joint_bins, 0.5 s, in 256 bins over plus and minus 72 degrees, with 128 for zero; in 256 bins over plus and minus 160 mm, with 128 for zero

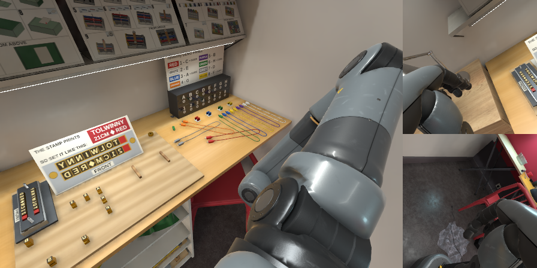R joints 27 118 -94 128 -85 58 -4, 86 -384 876, 0 22 -98, -99 -13 -3, 24, tips 17 19 124, 26 74 125, 6 44 75, -13 40 66. L joints 65 66 -26 116 70 -102 52, 569 208 1302, 0 0 -100, -100 0 0, 96, tips 17 13 122, 29 -106 123, 6 -107 125, -18 -107 121. Torso joints 725. Base. Head -51 38. Camera 105 -67 1494, 50 -62 -61, -78 -63 0

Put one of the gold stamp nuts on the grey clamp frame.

114 98 111 105 137 99 113 63 128 128 128 128 128 128 128 128 128 128 128 128 128 128 128 128 128 128 128 255 128 128 128 128 128 128 128 128 128 128 128 128 127 128 128 128 128 128
